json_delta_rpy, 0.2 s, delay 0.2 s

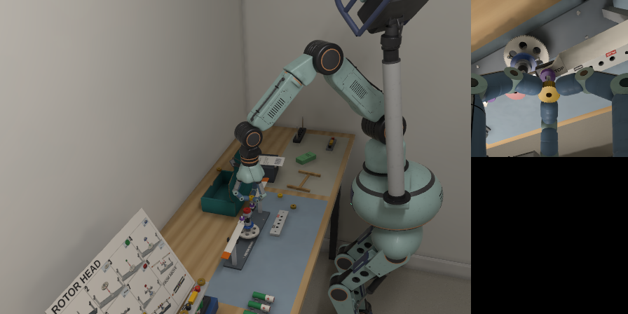R 374 333 139, -1 1 -100, -85 -53 0, 16, tips 0 -16 132, 14 8 132, -14 8 132. Base. Camera -67 1576 1040, 32 -81 -48, -94 -34 -6

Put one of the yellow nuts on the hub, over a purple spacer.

{"arm": {"position": {"x": 0.5, "y": 0.1, "z": -3.8}, "grip": 0.01}}
